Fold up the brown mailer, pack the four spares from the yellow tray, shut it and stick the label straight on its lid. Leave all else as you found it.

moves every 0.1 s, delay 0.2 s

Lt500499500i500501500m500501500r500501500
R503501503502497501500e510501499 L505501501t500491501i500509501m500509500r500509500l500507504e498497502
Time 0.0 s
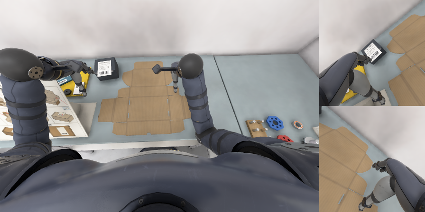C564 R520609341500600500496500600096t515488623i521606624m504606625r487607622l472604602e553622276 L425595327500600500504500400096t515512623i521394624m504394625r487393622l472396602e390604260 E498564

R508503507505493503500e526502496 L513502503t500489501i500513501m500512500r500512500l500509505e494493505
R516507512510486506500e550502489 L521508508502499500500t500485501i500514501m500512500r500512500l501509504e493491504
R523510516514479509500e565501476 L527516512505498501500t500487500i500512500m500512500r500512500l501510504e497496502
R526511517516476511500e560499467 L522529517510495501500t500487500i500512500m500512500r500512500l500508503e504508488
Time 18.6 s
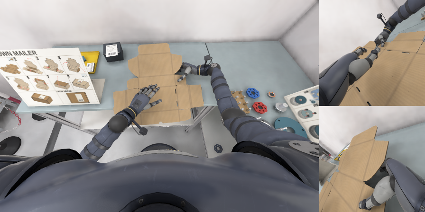C564 R527635374414537464464507593096t516491623i522606624m504606625r487607622l472604602e580610291 L489634323528585545455553428028t561400577i526362603m504353609r482358602l461384592e410620226 E498564

Lt498498499i500496496r500500499
Lt498500501r500501500
L500502499499499501500t499500501r500497496
Ri500499500 L503506495496497503500
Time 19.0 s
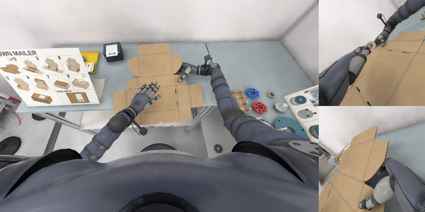C564 R527635374414537464464507593096t515491623i521605624m504606625r487607622l472604602e580610291 L489634323528585545455553428029t556396573i526356597m504347602r483359602l460378585e410620226 E498564

Ri500498500 L507513490491494504500
Ri500497501 L512521485486490507500
Ri501496501 L515526483483488509500t501500500
Ri500495502 L514526485485490508500e540508493
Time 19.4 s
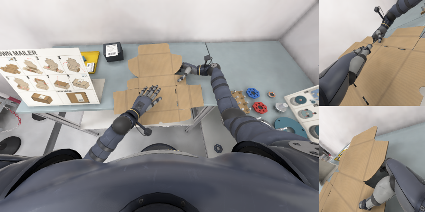C564 R527635374414537464464507593096t515491623i521603625m504606625r487607622l472604602e580610291 L492641317516593533461536415029t556396574i526356597m504347602r483358602l460378585e421623222 E498564

L510525490490493505500e518504502
Ri500496501 L504523495495496502500e500501506
Ri500498500 L500520499t498500500
L499520500
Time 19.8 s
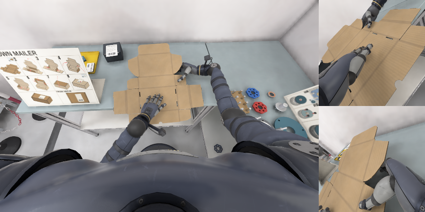C564 R527635374414537464464507593096t515491623i521598626m504606625r487607622l472604602e580610291 L495651313507597521467523408030t558397574i526356597m504347602r483358602l460378585e431626222 E498564

Rt501498501 L499522499t499500500m500501501r499498497
Rt501496500 L500522499t498499500
L499520499i500501501m500504505
Ri501499501 L499517498t498499500i501502501m501504505r500504503
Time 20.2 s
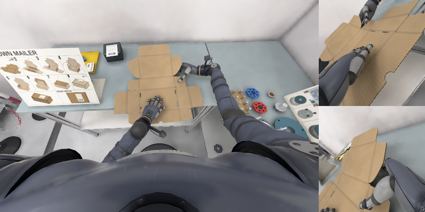C564 R527635375414537464464507593096t515489623i520597626m504606625r487607622l472604602e580610291 L496658314508596525468526409033t556396574i526354594m504343597r482353595l460378585e430625220 E498564

L499513498t501500500i501503503m501505506r500504504
Ri501498501 Lt501500500i501504504m501506507r500505504
Ri501498500 Li501504505m501506508
Ri501499500 Lt499500500i501505506m502506508r500504503
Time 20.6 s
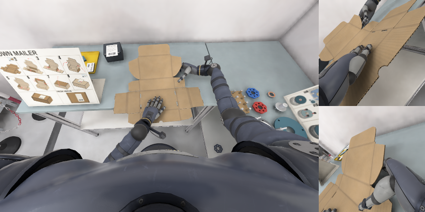C564 R527635375414537464464507593096t515488623i520597627m504606625r487607622l472604602e580610291 L496660314509596527468528410033t557396574i526353592m504342596r482352593l460378585e430625219 E498564

Ri501501499 Lt501501500m502507509r501505504l500499500
Lt499500500i501506508m502510512r501507507
Li501507508m502511513r501505506l500500501
Li501507509m502512513r500505506
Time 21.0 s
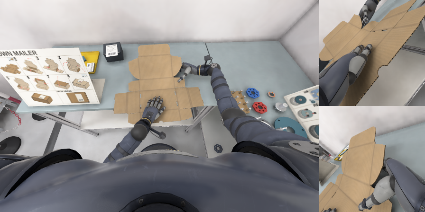C564 R527635375414537464464507593096t515488623i521597626m504606625r487607622l472604602e580610291 L496660314509596527468528410034t556396574i527353592m504342596r482353592l460376584e430625219 E498564

Li501507508m502513514r500505506l500500499
Ri500499501 Li501507508m502513514r500505506
Ri500498501 L499511497493501503500i501507508r500505507l500499498
Li501508509m502513514l500499499
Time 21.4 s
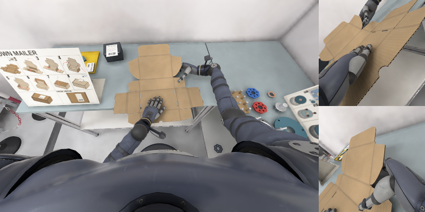C564 R527635375414537464464507593096t515488623i521598626m504606625r487607622l472604602e580610291 L496659314510596527468529410032t555396574i527355594m504343598r482354594l460378586e430625219 E498564

L499512497i501508509m502514514r501505507l500498497
Li501508509m502515515r501505506
Li501508509m502515515r501506506
Lm502515515r501506506l500499498
Ll499498497
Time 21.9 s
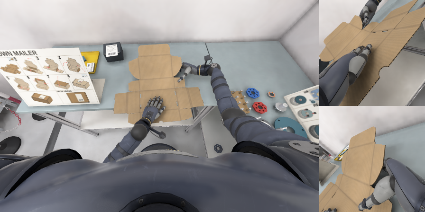C564 R527635375414537464464507593096t515488623i521597626m504606625r487607622l472604602e580610291 L496659314509596528468529410031t555396574i527356596m504345600r482355597l460378587e430625219 E498564

Li501508508m502516515r501506507
Lm502516516
R499500501501498500500i501499500 Li501508508
R495500502504495501500 Lm502516516
R493498501507491502500i501500500 Lm502517516
R498488496505487500500i501499500
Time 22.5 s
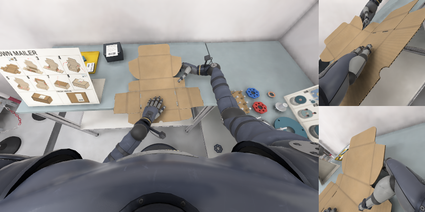C564 R525635375416537461460503591096t515488623i521596626m504606625r487607622l472604602e578609293 L496659314509596528468529410030t555396574i527357597m504345601r482355598l460378587e430625219 E498564

R504480490503483498500i501500500
R507476485504479496500i501499501
R509477482505477494500i501498501 Lr500505505
R509481479506477493500i501498500 Lm502517516
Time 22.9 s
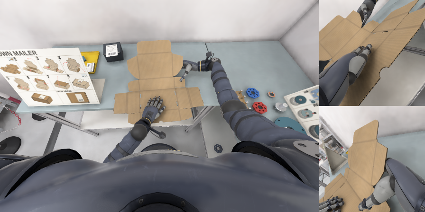C564 R528627369430543443437499577096t515488623i521598626m504606625r487607622l472604602e579603300 L496658314509596528468530410030t555396574i527357597m504346601r482356598l460378587e430625219 E498564

R508486476507477493500 Lm502518516
R508492474507480495500i500498500 Lr500504505
R508498472506483496500i500496501
R507505469507487495500
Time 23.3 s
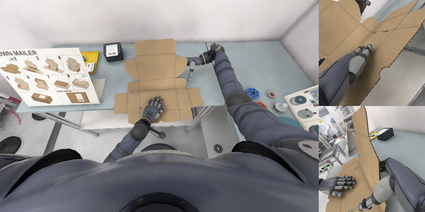C564 R533622357455555430416499554096t515488623i521600625m504606625r487607622l472604602e582599302 L496658314510596528468530410030t555396574i527357597m504346601r482355598l460378587e430625219 E498564

R505510468510492494500i500493502 Li500507507m502518516
R503516468515496492500 Lr500504504
R502518470518499490500i499494501 Lr500503504
R501517477517500491500 Ll500498498
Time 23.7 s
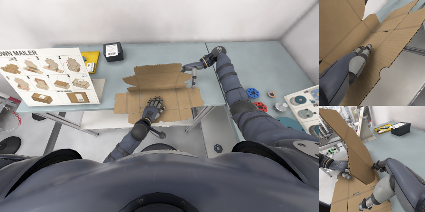C564 R535626345468570436411500545096t515488623i522598626m504606625r487607622l472604602e589605292 L496658315509595528468530410029t555396574i527357597m504346601r482355598l460378587e430625219 E498564

R500514487513500494500e515505479 Lm502519516r500503503l500498497
R500506500503500498500i499497501 Lm502519517r501507507l500498498
R500499511493500503500i499499500 Lr501508508l500498497
R499496523484500508500 Lr500503502l500498498
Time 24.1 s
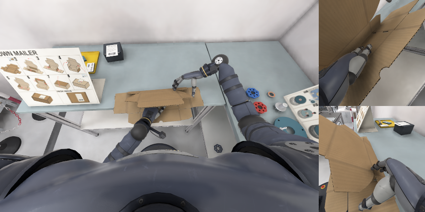C563 R535631340474581448411500545096t515488623i521595627m504606625r487607622l472604602e596608283 L496658315509595528468530410029t555396574i527357598m504347602r482356599l460377585e430625219 E498564

R499495531479501510500 Li500505505r500502501l500500499
R498497534481503510500 Lr500502501l500502502
R498503533485507508500 Lr500502500
R500510528488515507500
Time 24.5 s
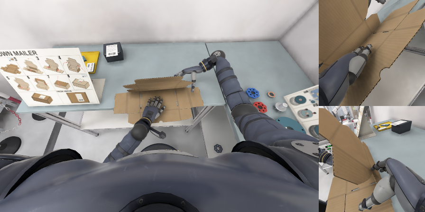C564 R534629352461559430412499548096t515488623i520595626m504606625r487607622l472604602e586603297 L496658315509595528468530410029t555396574i527358598m504347602r482356599l460377585e430625219 E498564

R504514521491521506500 Li501505505
R515513514494519504500i501504500
R527510509497514503500i501510498 L499513495m503519517r500500499
R541505507498508501500i501510498 L499509496
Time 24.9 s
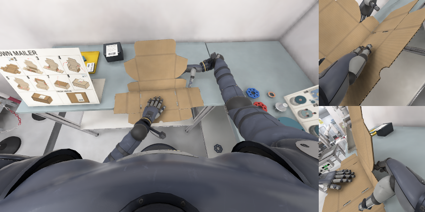C564 R538633360439547436427500569096t515488623i521597626m504606625r487607622l472604602e583602299 L496659315509596528468529410030t555396574i527357597m504346601r482356597l460378585e430625219 E498564

R548501504501502500500 L499503496
R541496498508496497500i500503499 L499493496r500501502
R528494490514491493500 L499484496i500504505m502518516r500499501
R514491482521486489500 L499485497i499499500
